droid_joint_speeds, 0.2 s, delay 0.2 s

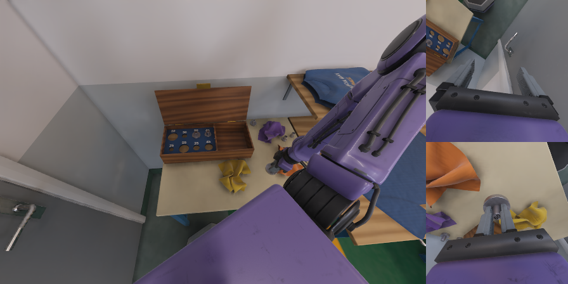R joints 164 40 -58 138 -98 9 -1, 220 -447 106, 19 10 -98, -47 88 0, 19. L joints 157 -15 -45 65 78 -135 18, 469 350 617, 0 0 -100, 0 100 0, 94. Torso joints 824. Base. Head -31 54. Camera 111 -39 740, 50 -30 -81, -52 -85 0

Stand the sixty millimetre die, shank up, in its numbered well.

[-0.01, 0.00, 0.02, 0.00, 0.02, -0.02, 0.00, 1.00, -0.02, 0.02, 0.00, -0.03, 0.00, 0.00, 0.01, 0.00, 0.000, 0.000, 0.000, 0.00, 0.00, 0.00]
